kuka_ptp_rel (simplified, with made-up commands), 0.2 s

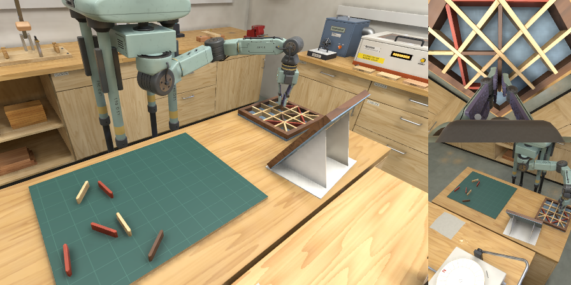R joints -107 99 81 86 -99 -100 62, 482 498 69, 0 0 -100, -69 -73 0, 7. Torso joints 617. Base. Camera 1146 -441 548, -65 53 -55, 61 79 4

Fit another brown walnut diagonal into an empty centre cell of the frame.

PTP_REL {A1 -0.05, A2 -0.34, A3 0.16, A4 0.24, A5 0.30, A6 0.21, A7 -0.11}
GRIP(0.3)
